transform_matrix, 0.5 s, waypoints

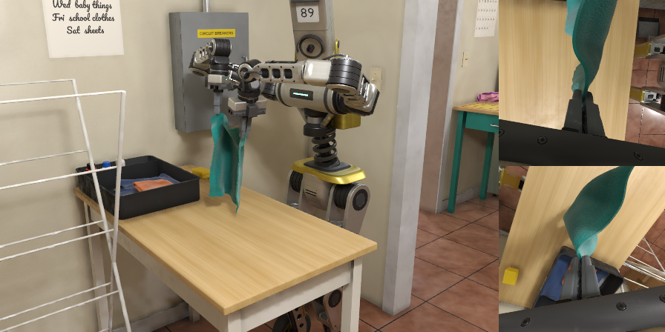R 381 -127 362, 11 1 -99, 74 66 9, 2. L 389 36 307, -4 -25 -97, -99 17 0, 3. Base. Camera 1257 1225 631, -57 -77 -28, -80 60 -1
right matrix: -0.659 0.744 0.110 0.381 0.750 0.661 0.014 -0.127 -0.062 0.091 -0.994 0.362; gripper: 0.002
left matrix: -0.163 -0.986 -0.042 0.389 -0.953 0.169 -0.252 0.036 0.256 -0.001 -0.967 0.307; gripper: 0.003
base: 0.000 0.000 0.000

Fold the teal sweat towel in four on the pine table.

right matrix: -0.388 0.919 0.070 0.379 0.922 0.388 0.013 -0.122 -0.015 0.069 -0.997 0.347; gripper: 0.000
left matrix: -0.084 -0.996 -0.008 0.382 -0.986 0.084 -0.142 0.049 0.142 -0.004 -0.990 0.319; gripper: 0.000
